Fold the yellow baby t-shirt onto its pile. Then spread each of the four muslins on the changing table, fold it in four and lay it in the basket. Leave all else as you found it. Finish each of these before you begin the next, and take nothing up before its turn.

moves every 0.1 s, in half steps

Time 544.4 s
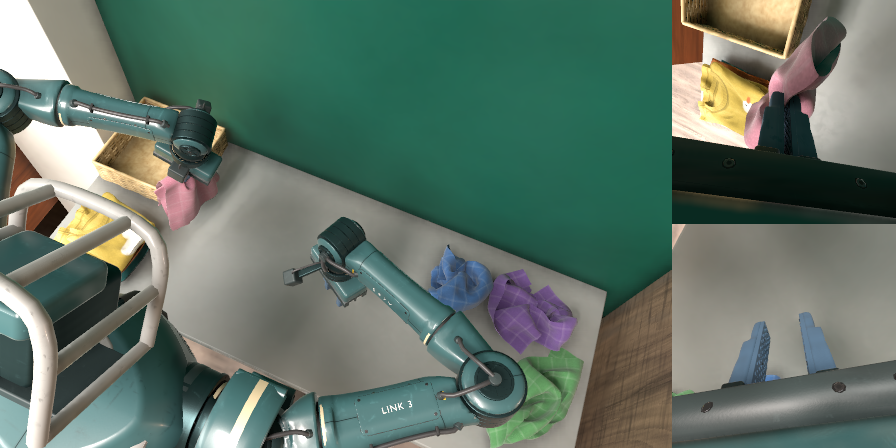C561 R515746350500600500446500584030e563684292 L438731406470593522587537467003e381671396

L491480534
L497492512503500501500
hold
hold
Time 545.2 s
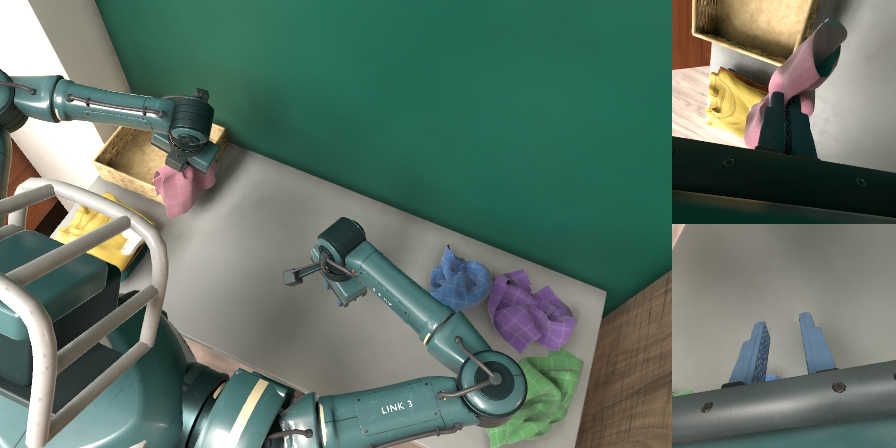C561 R515746350500600500446500584030e563684292 L437729409469592524587538467003e380670396

hold
hold
hold
hold
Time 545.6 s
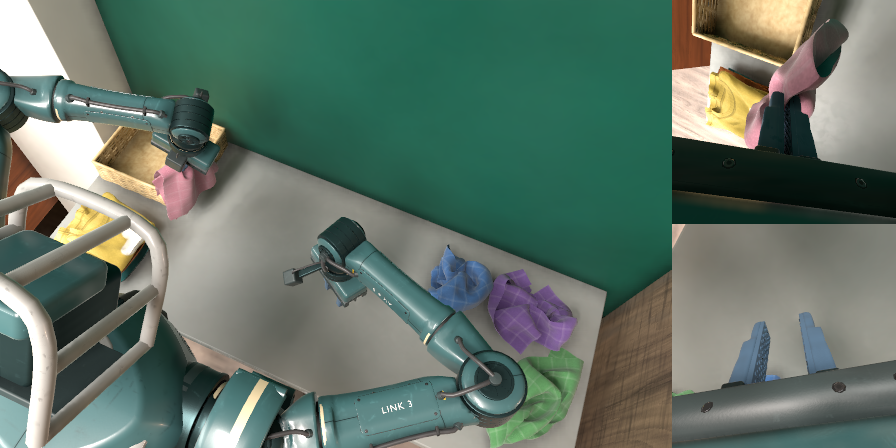C561 R515746350500600500446500584030e563684292 L437729409469592524587538467003e380670396

hold
hold
hold
hold
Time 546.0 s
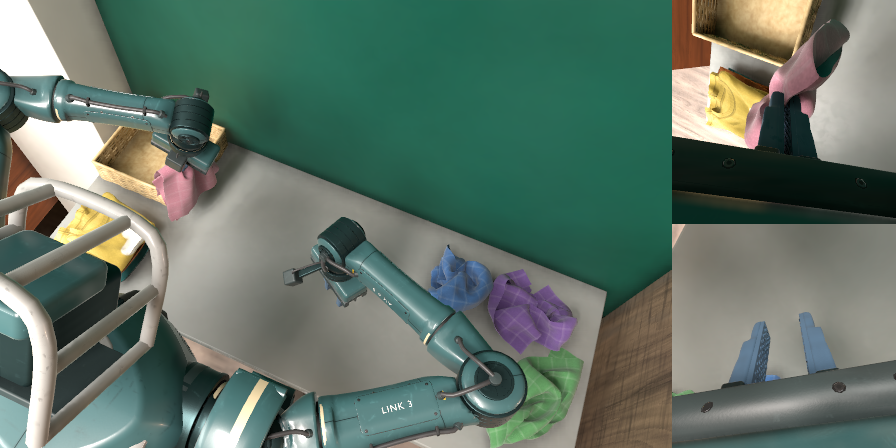C561 R515746350500600500446500584030e563684292 L437729409469592524587538467003e380670396

L484496533504502498500
L467490566507502497500
L459490578509502496500
L462492575509502496500
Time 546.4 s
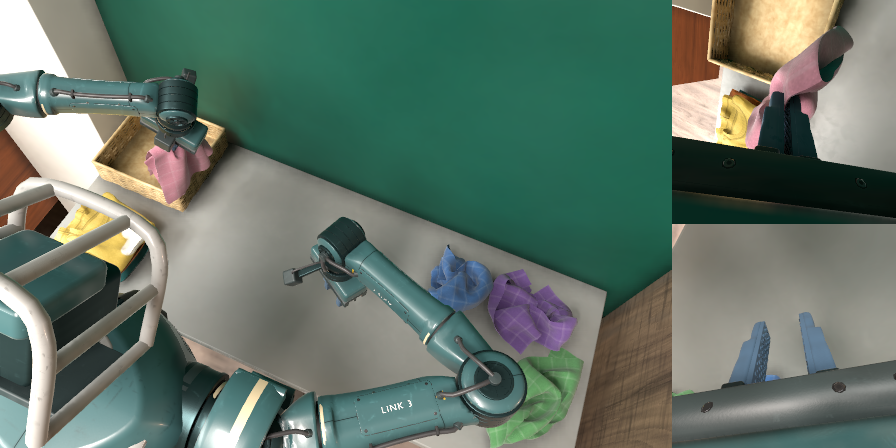C561 R515746350500600500446500584030e563684292 L430727422472591529587537468003e373671396

L462494568507502497500
L460496565506502498500e467500494
L458498559
L457498553504500498500
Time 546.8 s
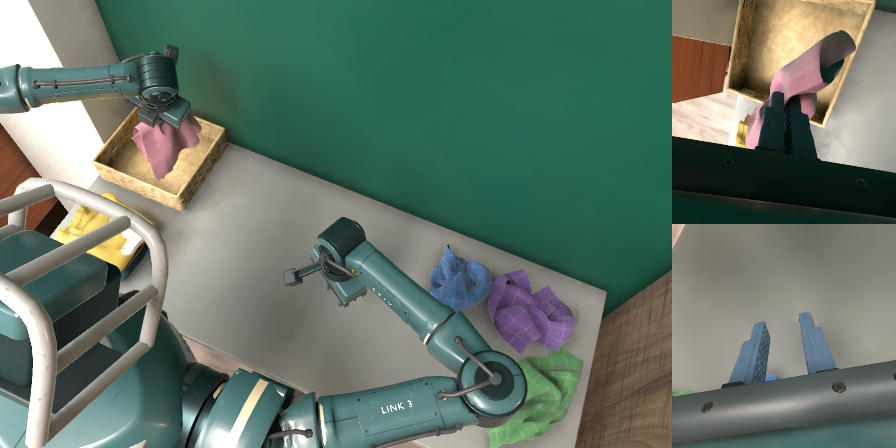C561 R515746350500600500446500584030e563684292 L421727436473591532587537468003e366671395

L453502548
L450504547503500501500
L450508545502500504500
L451510543502500504500
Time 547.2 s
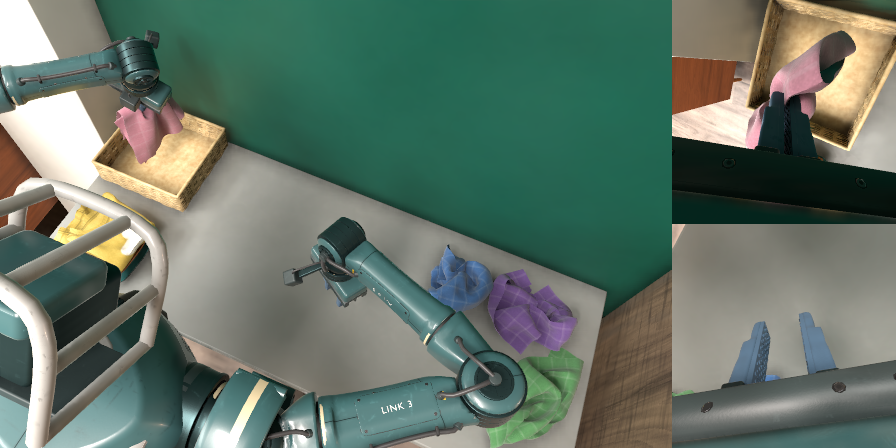C561 R515746350500600500446500584030e563684292 L410728446472590533587538469003e360674394

L454514539
L454516535502500504500e480502493
L460520528
L470520521
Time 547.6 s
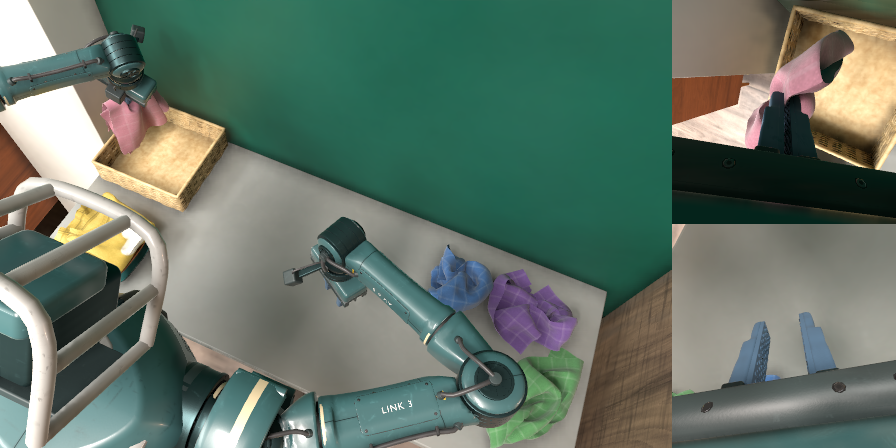C561 R515746350500600500446500584030e563684292 L401732453470589534586540469003e356675393

L478526514
L481530510
L484536509
L488540507502500499500
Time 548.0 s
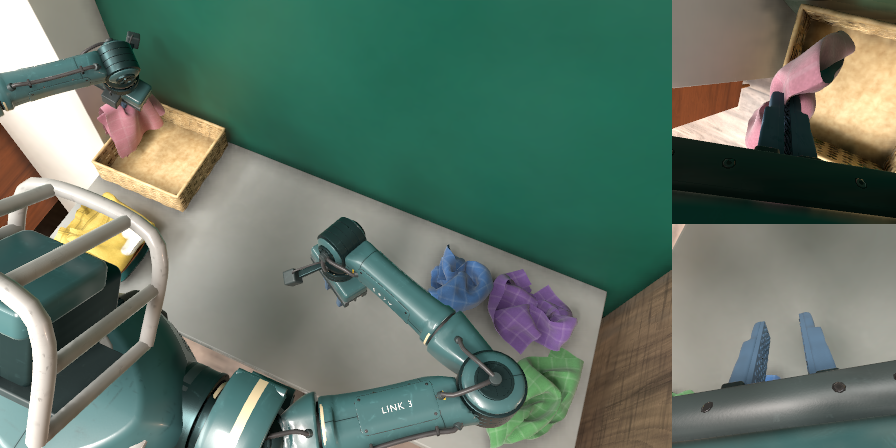C561 R515746350500600500446500584030e563684292 L397739455470589534586540469003e354678393

L493542503
L496538502
L502534499
L507530497
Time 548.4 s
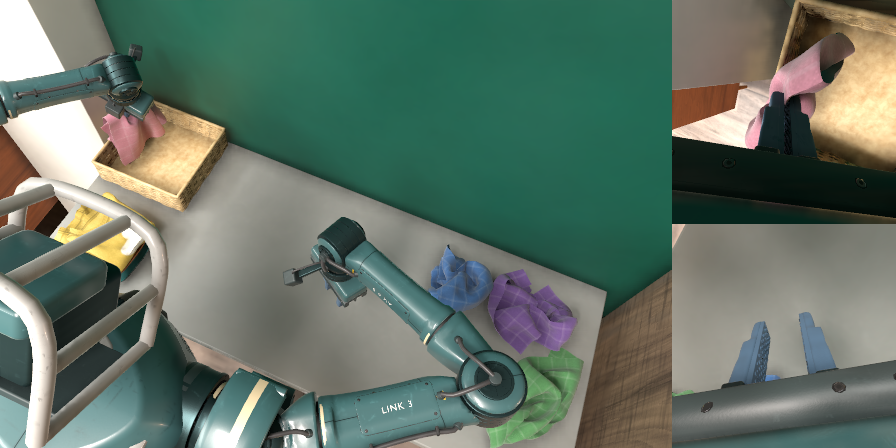C561 R515746350500600500446500584030e563684292 L396747455471589534586540469003e353682393

L515528494499500498500
L520526491498500496500
L524526490498500496500
L526526489498500496500
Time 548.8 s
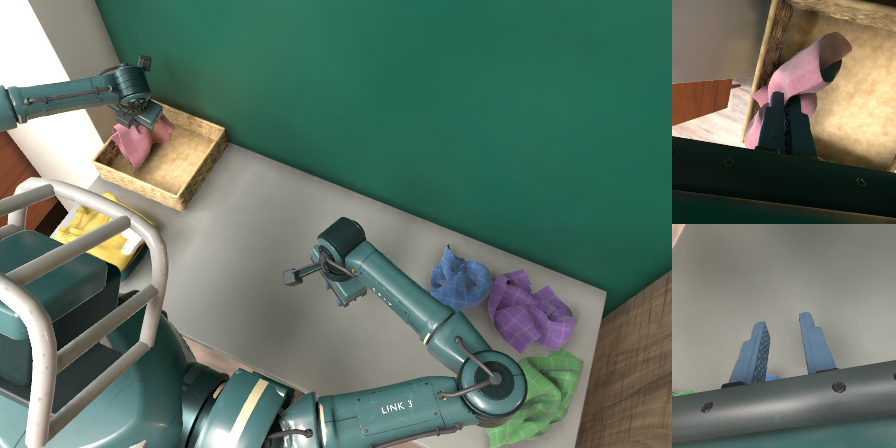C561 R515746350500600500446500584030e563684292 L401753453472590533587538469003e356685394

L528528488498500494500
L528532488
L529532487498502496500e520506507
L533534486498502494500
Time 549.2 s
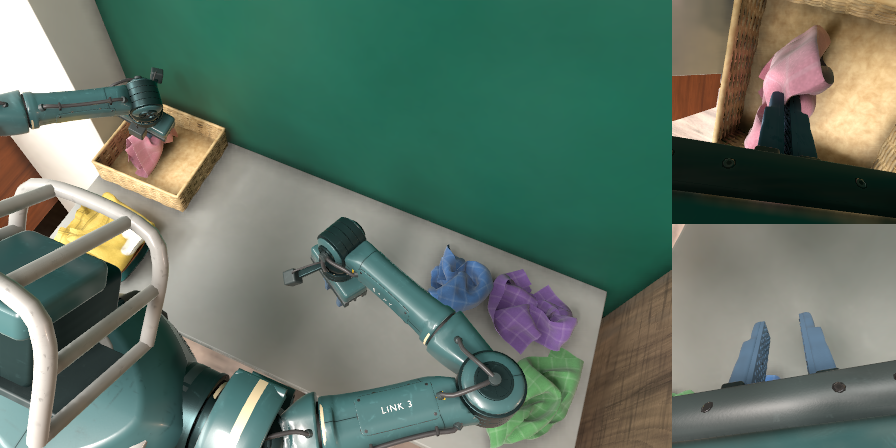C561 R515747350500600500446500584030e563684292 L407760451476591532588535468003e359687396

L535532485498500494500
L533534486498500494500
L534534488497502493500
L531534487497502493500
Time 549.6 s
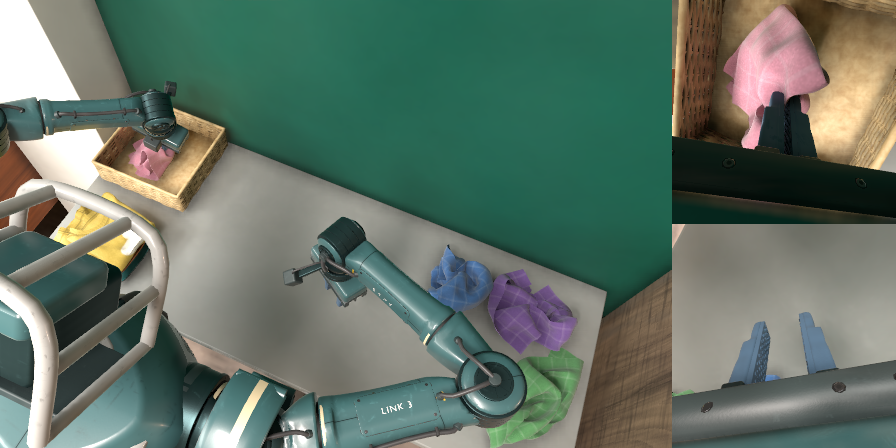C561 R515746350500600500446500584030e563684292 L415767448480593530589530466003e363690397

L528530488498500494500
L524528490496500495500
L523526492495500493500
L522528491495500493500
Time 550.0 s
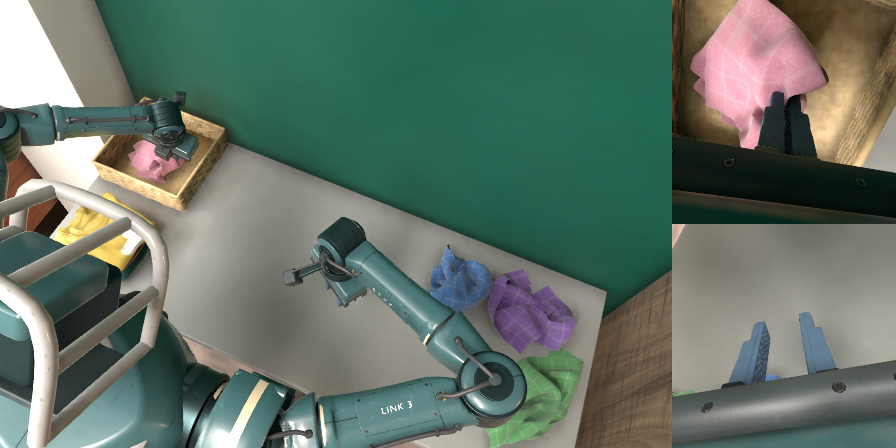C561 R515746350500600500446500584030e563685292 L420773446484595528591525466003e367694398

L522528491493500494500
L518524492493502494500
L511514495496502495500
hold
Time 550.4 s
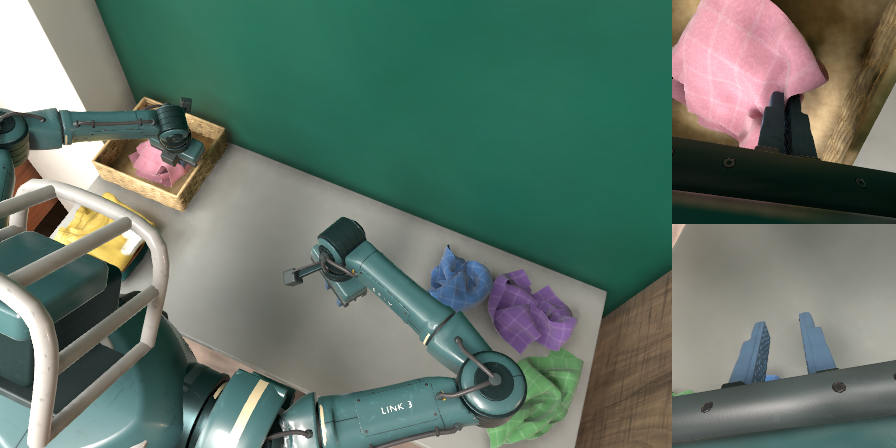C561 R515746350500600500446500584030e563685292 L423778444488596524591521464003e369697398

hold
hold
L504508498495500489500
L507516497492502482505
L507512497494502485500
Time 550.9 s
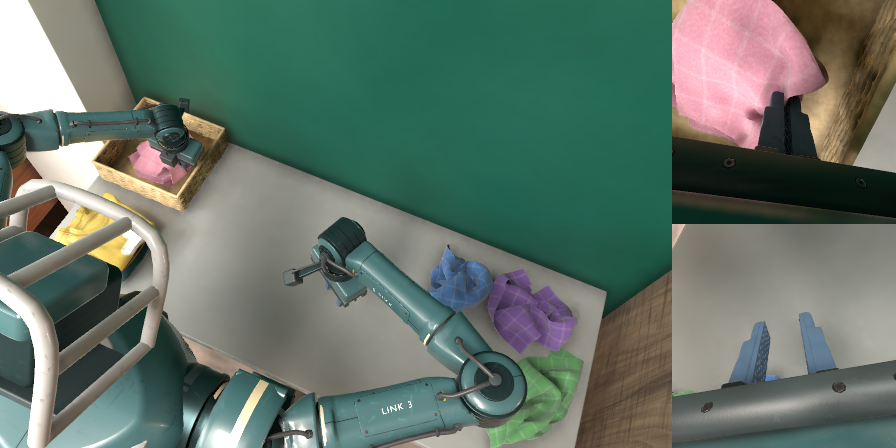C561 R515746350500600500446500584030e563685292 L424779444495598521592513463004e366698398

L509504496496500491517
L511500495498500494500
L509500496499500498515
L509500496499500498500
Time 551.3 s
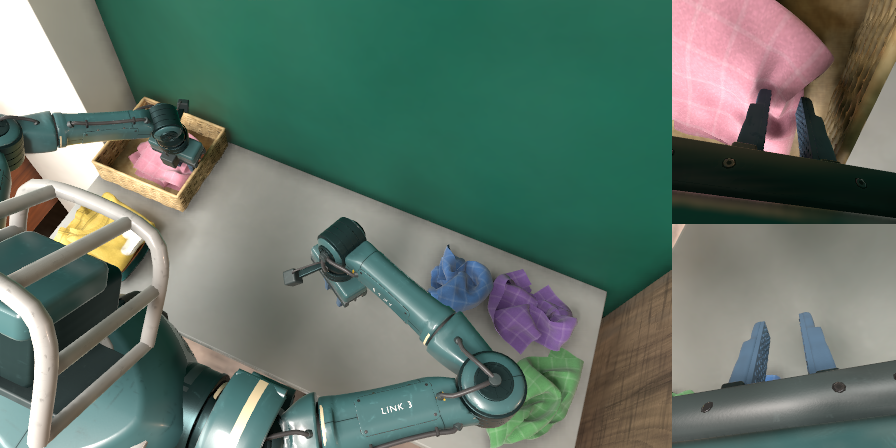C561 R515746350500600500446500584030e563685292 L426780443499598519593508463030e366699397

L506498498
L504488498498500496500
L500476500498500496503
L497460499e486474497
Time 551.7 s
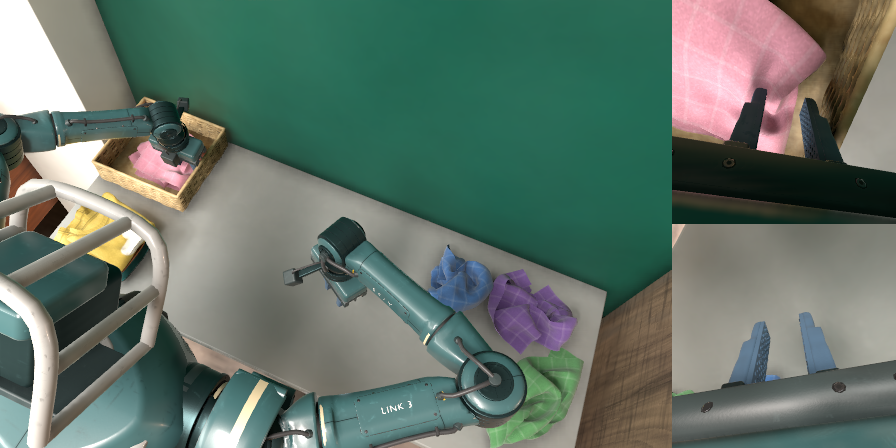C561 R515746350500600500446500584030e563685292 L427777443501598518593506463033e365698397

L497446497501502497500
L497442497
L494444496500500496500
L488448497500500496500
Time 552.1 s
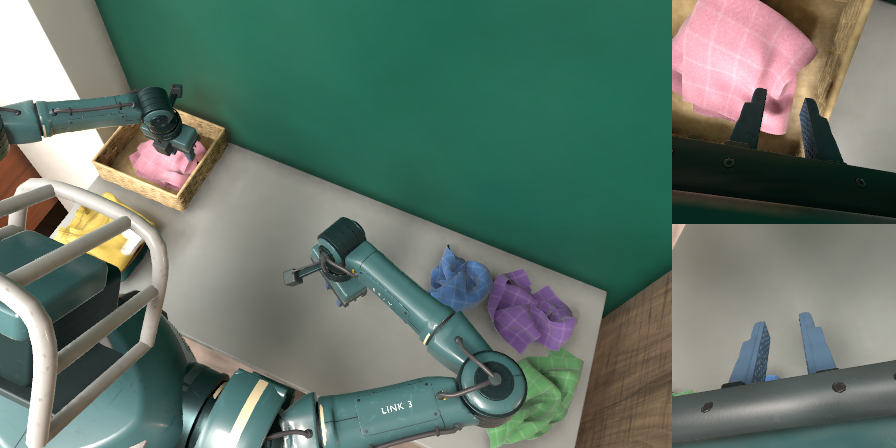C561 R515746350500600500446500584030e563684292 L426765442504598519593504462033e361693396

L478452499502500495500
L464458498
L454458498503500497500
L444458500503500497500
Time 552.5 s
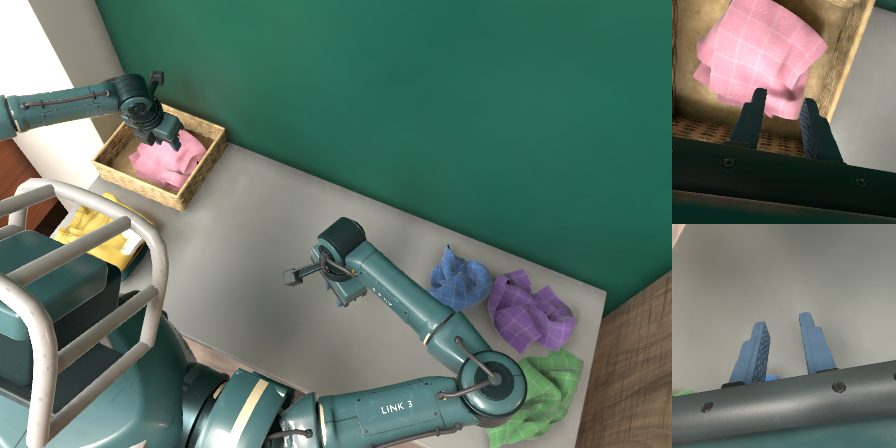C561 R515746350500600500446500584030e563684292 L419756441507598521593502462033e351689393

L442462501503500497500e442482470
L463478500503500497500
hold
L500502500
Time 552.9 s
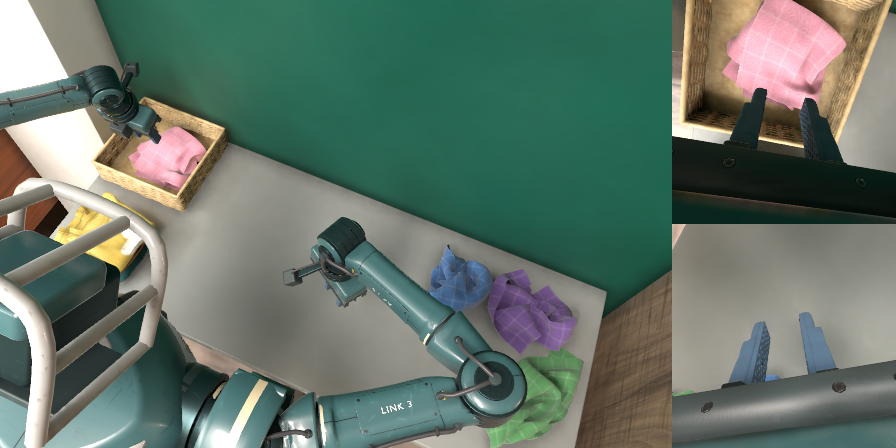C561 R515746350500600500446500584030e563684292 L411750441509597523593500462033e343687389

hold
L498500501500498500500
L492500508499486498500
L487502514498474496500
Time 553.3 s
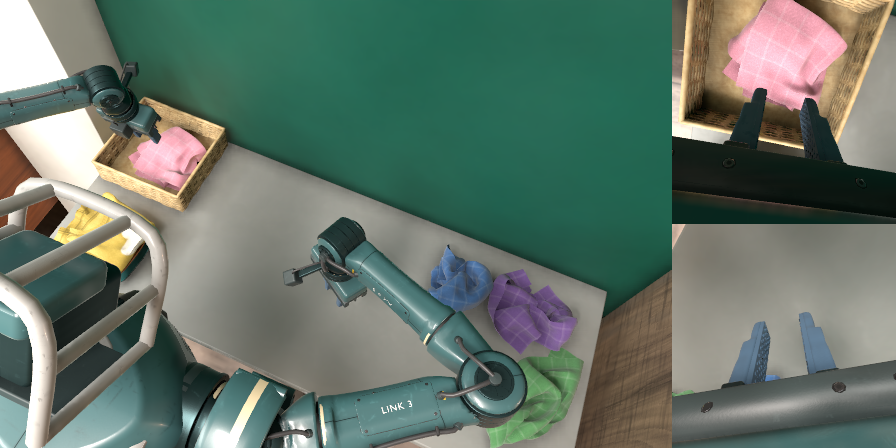C561 R515746350500600500446500584030e563684292 L410750442509597523594500466033e343687389

L485504517498468496500
L485504517498466496500
L485504517498468496500
L485504517500468496500
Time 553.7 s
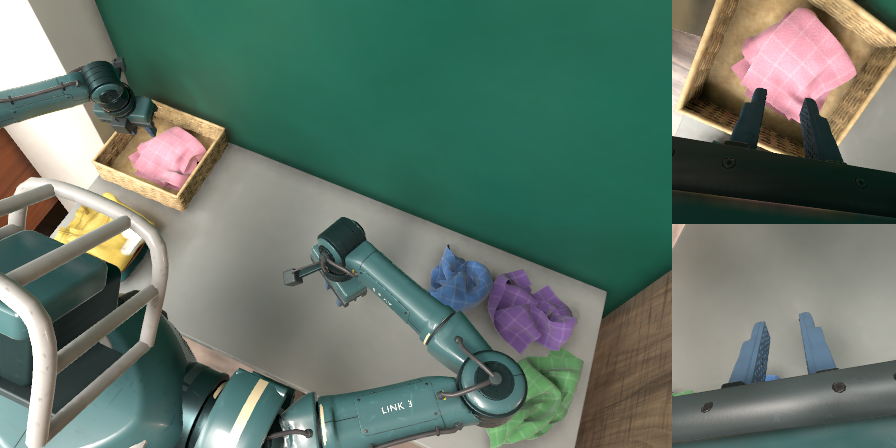C561 R515746350500600500446500584030e563684292 L407751446506597524599497490033e344688389

L487504514500468496500
L488504514500468496500
L488506514500468496500
L488506514500468496500
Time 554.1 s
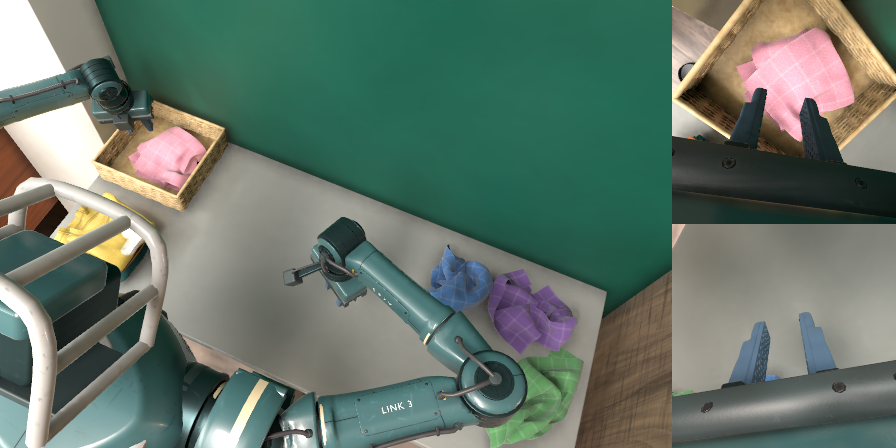C561 R515746350500600500446500584030e563684292 L404752449503597525599493515033e344689390

L490506513500468496500
L491506510500468496500e505494502
L493506509500468496500
L493506509502470495500
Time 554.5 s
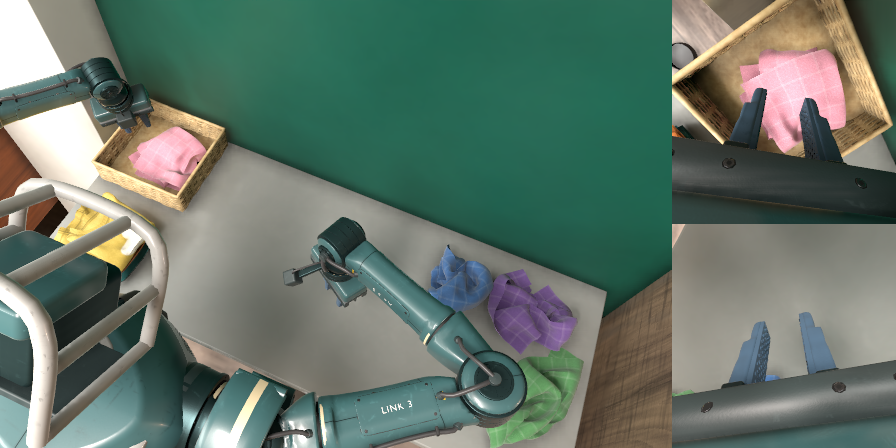C561 R515746350500600500446500584030e563684292 L402754451500597526592490538033e345688390

L493508509502470495500
L492508508502470495500
L496508506500470496500
L497510508499470494500
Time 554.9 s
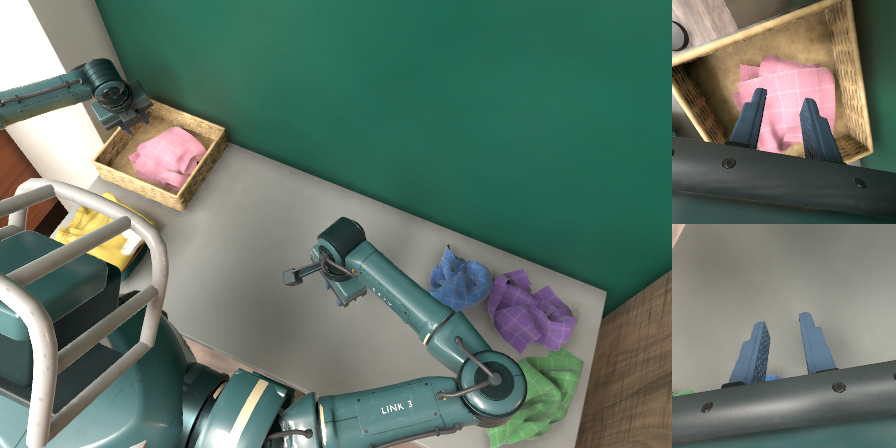C561 R515746350500600500446500584030e563684292 L401755453498596527580486558033e346689391

L495510509501470493500
L494510507502470495500
L496510506500470496500
L498510505500470496500
